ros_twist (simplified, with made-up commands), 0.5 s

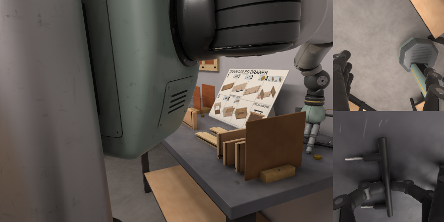R 665 -366 802, -6 3 -100, -93 36 6, 7, tips 0 -15 128, 23 91 138, 0 9 130, -23 91 139. L 316 462 1033, 0 0 -100, 0 -100 0, 126, tips 0 76 145, 23 -74 147, 0 -74 147, -23 -74 147. Base. Camera -248 -280 1141, 85 47 -22, 47 -88 -7

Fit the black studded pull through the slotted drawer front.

right_twist: {linear: {x: 0.000, y: 0.001, z: 0.026}, angular: {x: 0.00, y: 0.00, z: 0.00}}
right_gripper: {position: 0.000}
right_thumb: {thumb_x: 0.000, thumb_y: 0.003, thumb_z: 0.000}
right_index: {index_x: 0.000, index_y: -0.005, index_z: 0.002}
right_middle: {middle_x: 0.000, middle_y: -0.006, middle_z: 0.000}
right_ring: {ring_x: 0.000, ring_y: -0.009, ring_z: 0.006}
left_twist: {linear: {x: 0.000, y: 0.000, z: 0.000}, angular: {x: 0.00, y: 0.00, z: 0.00}}
left_gripper: {position: 0.126}
left_thumb: {thumb_x: 0.000, thumb_y: 0.000, thumb_z: 0.000}
left_index: {index_x: 0.000, index_y: 0.000, index_z: 0.000}
left_middle: {middle_x: 0.000, middle_y: 0.000, middle_z: 0.000}
left_ring: {ring_x: 0.000, ring_y: 0.000, ring_z: 0.000}
cmd_vel: {linear: {x: 0.000, y: 0.000}, angular: {z: 0.000}}
